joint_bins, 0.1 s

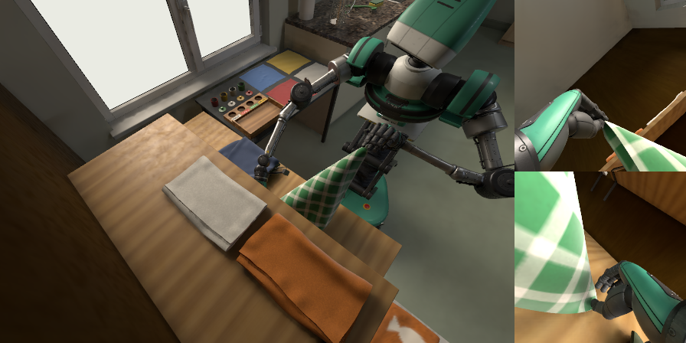R joints 84 27 -109 41 1 14 93, 754 -184 24, 36 22 -91, 79 44 42, 20, tips 15 29 124, 21 65 125, 4 65 126, -12 65 121, -28 68 109. L joints 64 48 -78 137 -62 -71 80, 481 45 386, 100 -7 0, 2 21 -98, 0, tips 13 -49 122, 22 -52 126, 2 -51 128, -12 -47 122, -28 -49 109. Torso joints 223. Base. Camera 1048 151 949, -39 -43 -81, -68 73 -6

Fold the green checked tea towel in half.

128 128 128 128 128 128 128 64 128 128 128 128 128 128 128 128 128 128 128 128 128 128 128 126 124 126 130 126 125 123 0 128 128 128 128 128 128 128 128 128 128 128 128 128 128 128 128 128 128 128
